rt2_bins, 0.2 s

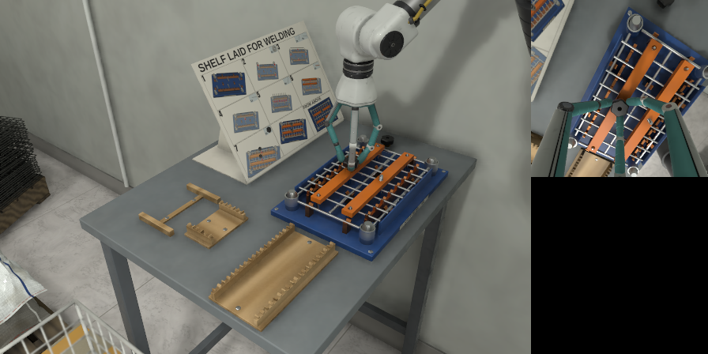R 114 -581 76, 0 0 -100, -58 81 0, 30, tips 0 -21 199, 19 10 199, -18 11 200. Base. Camera 522 266 640, -20 -81 -55, -96 26 -3

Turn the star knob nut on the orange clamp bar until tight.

0 128 128 128 128 128 51 235 128 136 125 118 122 123 137 123 123 128 128 128
